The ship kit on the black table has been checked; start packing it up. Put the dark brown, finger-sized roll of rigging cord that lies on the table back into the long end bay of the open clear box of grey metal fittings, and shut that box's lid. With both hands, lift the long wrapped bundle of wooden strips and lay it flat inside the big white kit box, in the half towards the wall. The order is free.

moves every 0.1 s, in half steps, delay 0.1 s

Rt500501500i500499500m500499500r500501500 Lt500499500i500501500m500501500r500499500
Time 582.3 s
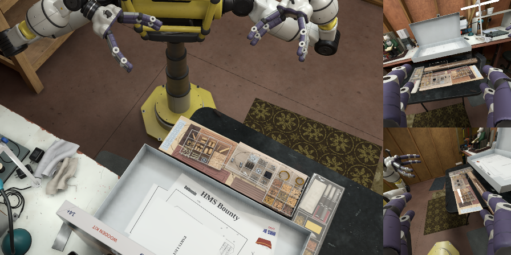C560 R444834543581543460447525419202t529383735i529616735m471616735r471384735e279866577 L590829537453538420420520556202t529617735i529383734m471383734r471617734e679904610

R499502497t500512500i500488500m500488500r500512500 L501502498t500488500i500512500m500512500r500488500
R501504496 L501506496502500501500i500512500m500512500r500488500
R499508490t500510499i500489499m500489499r500511499 L502516487503500502500t500490500i500511500m500511500r500489500
R498512484499500502500t500506499i500490499m500490499r500510499 L503526481505500503500t500494500i500511500m500511500r500489500
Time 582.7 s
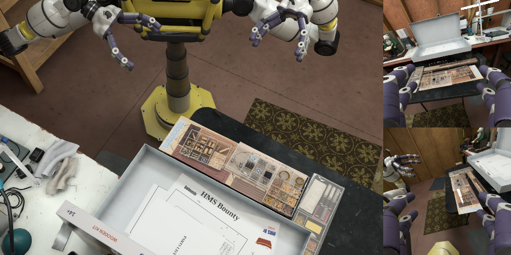C560 R444835543581543460447525419184t529395735i529605735m471605735r471395735e279867577 L590830537453538420420519557185t529605735i529395735m471395735r471605735e679905610

R498516477499500504500t500505500i500489500m500489500r500511500 L506536473507500504500t500495500i500511500m500511500r500489500
R497520472t500506500i500488500m500488500r500512500 L506544466508498506500t500494500i500511500m500511500r500489500
R498526467499500504500t500508500i500488500m500488500r500512500 L505552456510498507500t500493500i500511500m500511500r500489500
R497530465t500508500i500488500m500488500r500512500 L503554452510498507500t500492500i500511500m500511500r500489500
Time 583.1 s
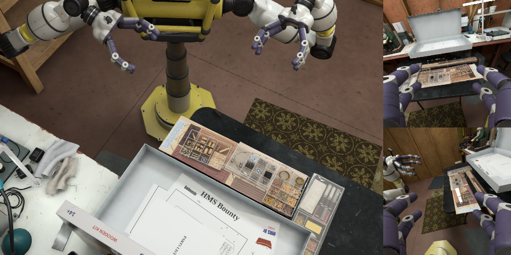C560 R444839537580544461447524419162t529403734i529591735m471591735r471409735e279869577 L591839530452541423419513557164t529597735i529408735m471408735r471592735e676912610

R497530462498502503500t500508500i500488500m500488500r500512500 L503556449512496508500t500492500i500511500m500511500r500489500
R496530459499502504500t500508500i500488500m500488500r500512500 L503558449512494508500t500492500i500511500m500511500r500489500
R497528462499502504500t500509500i500488500m500488500r500512500 L499556447511492505500t500491500i500512500m500512500r500489500
R497530462498502506500t500510500i500488500m500488500r500512500 L498554446511492505500t500491500i500512500m500512500r500488500
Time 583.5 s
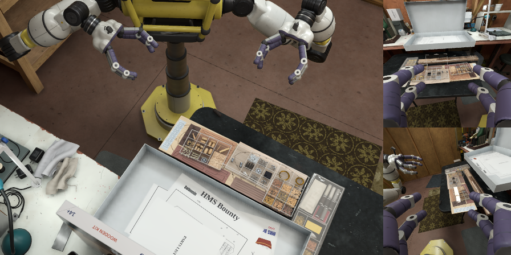C560 R443846529579547461447522418136t529414734i529575734m471575734r471425734e280873577 L591851519451545425418503557139t529587735i529422735m471422735r471578735e672920611

R495530461t500510500i500488500m500488500r500512500 L495550446511490505500t500491500i500512500m500512500r500488500
R495530461499502504500t500510500i500495500m500495500r500505500 L492548447511488505500t500490500i500512500m500512500r500488500
R495530463497502505500t500510500i500495500m500495500r500505500 L488546446509488504500t500490500i500512500m500512500r500488500
R495528463497502505500t500511500 L485544447509488504500t500490500i500512500m500512500r500488500
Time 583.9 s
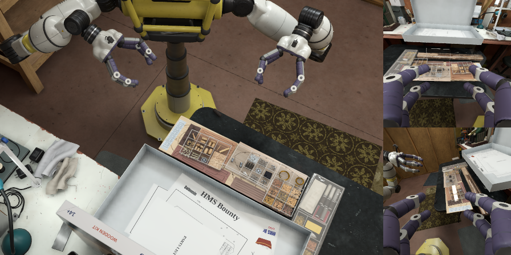C560 R442852520577549460446519418111t529427734i529564734m471564734r471436734e281877576 L590863507454550427414495551111t529574735i529437735m471437735r471563735e672922612

R497528462499502504500t500501500i500498500m500498500r500502500 L481540449511486502500t500489500i500512500m500512500r500488500
R497530462499502504500t500507500i500487499m500487499r500513499 L477536451511482502500t500489500i500512500m500512500r500488500
R497530462499502504500t500505500i500499500m500499500r500501500 L472534455509482501500t500488500i500512500m500512500r500488500
R495530463498502503500t500505500 L467532459509482501500t500488500i500512500m500512500r500488500
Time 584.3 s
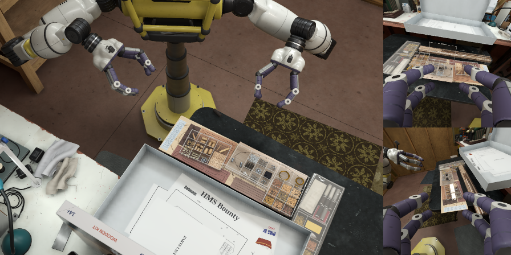C560 R441859512576551460445517418095t529436734i529556734m471556734r471444734e283880575 L585872496461556427409489540082t529560735i529452735m471452735r471548735e675914611

R497528465498502503500t500502500 L467526466507482500500t500488500i500513500m500513500r500487500
R495524468498502503500 L466520475507484500500t500487500i500512500m500512500r500488500e522424478
R496520473498502503500 L469516482507486500500t500487500i500506500m500506500r500494500e522420481
R497518476498502503500 L474514488504486501500t500487500i500504500m500504500r500496500e505452470
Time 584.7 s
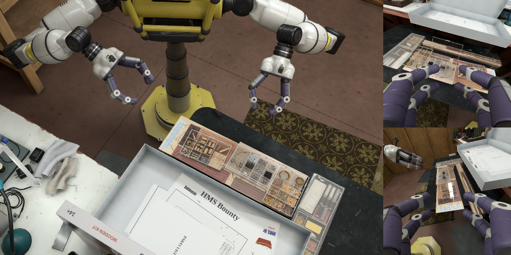C560 R440865504574553459444514418096t529439734i529560734m471560734r471440734e284883574 L579878489471562427404487527051t529543735i529467735m471467735r471533735e681897606

R498518477 L477514492504488501500t500498499i500504499m500504499r500496499e484500448
R498516477501500503500 L475514491506490502500t500491497i500516495m500516495r500484495e473524436
R498518474499500504500 L471516490507488500500t500496499i500504499m500504499r500496499e456536414
R498522467 L464520493508482498500t500488497i500512496m500512496r500488496e439538393
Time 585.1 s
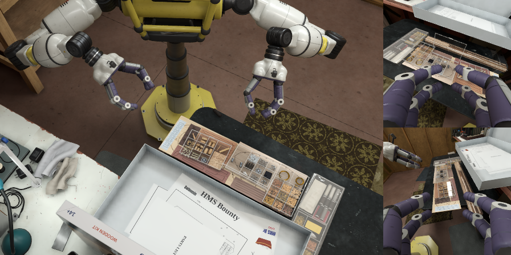C560 R440869499573555459444513418096t529439734i529561734m471561734r471439734e285884572 L574882487479565427402486516030t529532733i529477732m471477732r471523732e678894596

R497530465498502503500 L456524497512478496500t500501502i500492503m500492503r500508503e439518385
R495530461498502503500 L453524502512478496500t500501502e445488394
R494528462498502503500 L454524508512478496500e452472406
R495530463498502503500 L458526513512478496500e452468413
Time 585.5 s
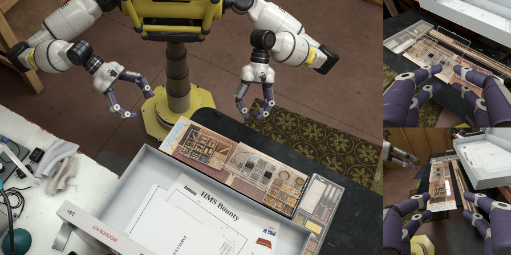C560 R439875491571557458444511418096t529439734i529561734m471561734r471439734e287886571 L566887487491570430401487500033t529530735i529472734m471472734r471528734e667897574

R498530460497502505500 L457526515512478496500e450466416
R497530462 L456528519514480497500i500499500m500499500e450466424
R497528462499502504500 L458528523513482499500e460454437
R495528463499502504500 L463528523513482499500e477432451
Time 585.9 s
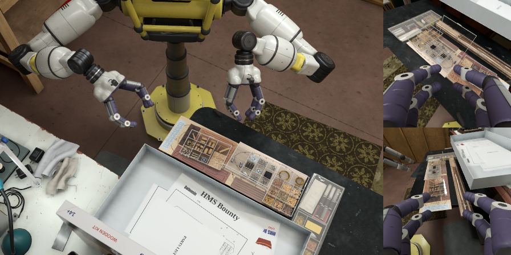C560 R439882483569558458443508418096t529439734i529561734m471561734r471439734e289889569 L557893490504576435402490482034t529530735i529470735m471470735r471530735e656891556

R497526465498502503500 L466528526512482501500e485414461
R497526465498502503500 L464530529513484502500e484410466
R495528463497502505500 L463532531515484503500e477420466
R497530462497502505500 L466534533515484503500e472428467
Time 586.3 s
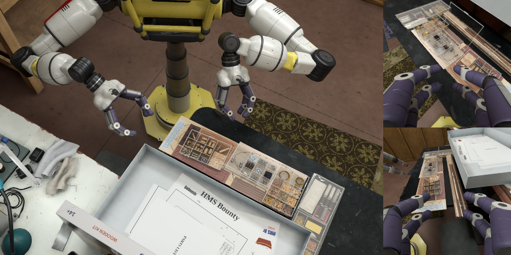C560 R438888475568560458443506418096t529439734i529561734m471561734r471439734e292890567 L550900497515579441406493467035t529530735i529470735m471470735r471530735e650874546

R495530461497502505500 L466536537515484503500e464436467
R495528463499502504500 L466536537515484503500e463444469
R497526465499502504500 L467536538515484503500e463446473
R498530463498502503500 L467538538515486503500e466444475
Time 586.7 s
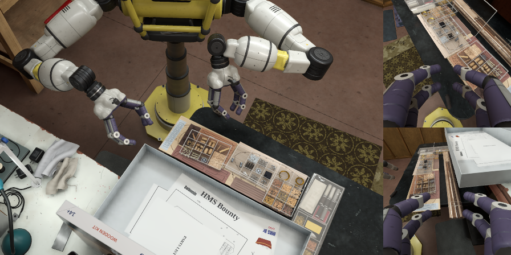C560 R437894467565563457443504418096t529439734i529561734m471561734r471439734e294892564 L543909505522584450411496454035t529530735i529470735m471470735r471530735e641860538

R496524466498502503500 L471532536514488504500e472446484
R495520471498502503500 L476528532512488503500e476452486
R498518474498502503500 L481526528511490502500e479462488
R497516479498502503500 L484520521508492503500e486470493
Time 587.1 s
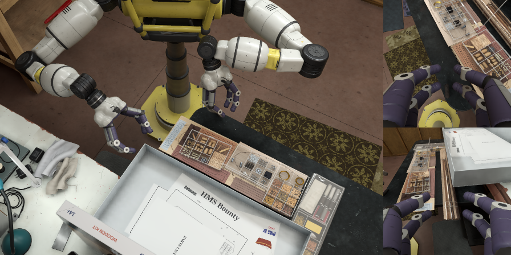C560 R436900460564564457443502418096t529439734i529561734m471561734r471439734e297894562 L538916513527587458417499445035t529530735i529470735m471470735r471530735e633849532

R500512486 L488516518507494504500e494478498
R498506492 L492510512e501482503
R499504494 L496506507503498502500e501478503
L498502503
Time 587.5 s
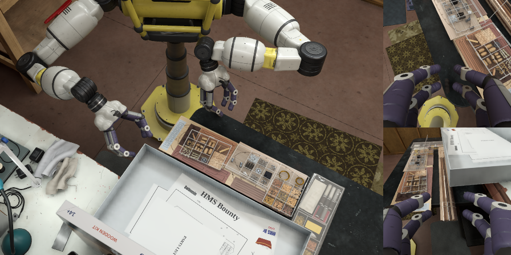C560 R436902457563564456442500418096t529439734i529561734m471561734r471439734e298894561 L536919516527589462419500441035t529530735i529470735m471470735r471530735e630843531

hold
hold
hold
L497512501e500496500
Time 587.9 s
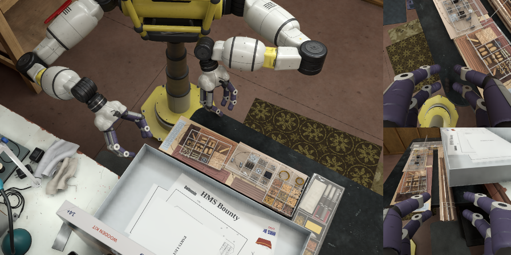C560 R436902457563564456442500419096t529439734i529561734m471561734r471439734e298894561 L535919516527589463419500441035t529530735i529470735m471470735r471530735e629841531

L499526502e496492499
L498538503500498500500e492486497
L497546505502496501500e489478498
L497544505e487478498
